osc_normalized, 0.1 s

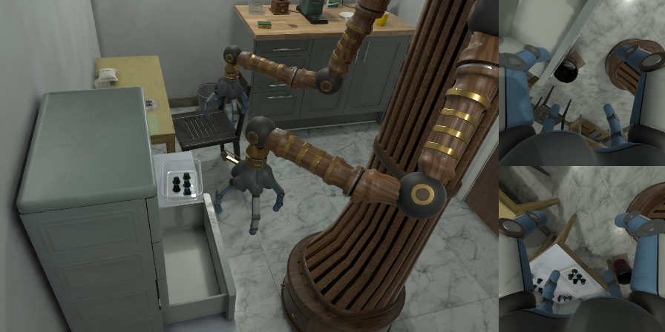R 520 -548 946, 7 -1 -100, -13 99 -2, 163, tips 0 -93 179, 89 0 179, 0 89 179, -89 0 179. L 615 160 1050, 5 1 -100, -11 -99 -1, 162, tips 0 93 179, 89 0 179, 0 -89 179, -89 0 179. Camera 894 948 1909, -25 -73 -64, -96 27 7

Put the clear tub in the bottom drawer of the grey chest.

[0.119, 0.061, -0.032, -0.007, -0.033, 0.067, -0.51, 0.000, 0.023, 0.000, -0.023, 0.000, 0.000, 0.000, -0.023, 0.000, 0.023, 0.000, 0.000, 0.051, -0.113, -0.032, 0.007, -0.021, -0.055, -0.51, 0.000, -0.023, 0.000, -0.024, 0.000, 0.000, 0.000, 0.024, 0.000, 0.024, 0.000, 0.000]
